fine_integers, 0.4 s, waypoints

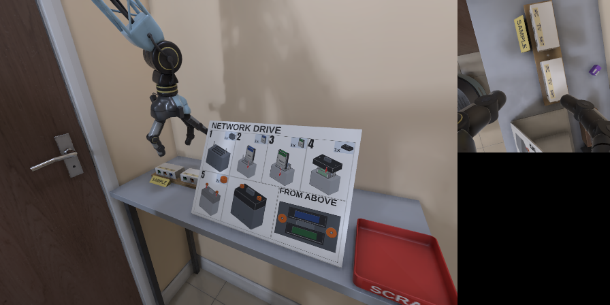R 779 33 191, 16 17 -97, 90 -42 7, 80, tips 0 -53 176, 30 125 157, 0 50 178, -30 125 157. Camera 230 -400 412, 85 37 -37, 37 -93 -8
77885,3339,19059,-25751,-16587,-3472,7956,0,-5265,17572,3034,12461,15683,0,5021,17826,-3034,12481,15693

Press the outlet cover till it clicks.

77018,3208,21025,-25721,-16568,-3324,8002,0,-5314,17573,3034,12463,15716,0,5019,17794,-3034,12477,15701
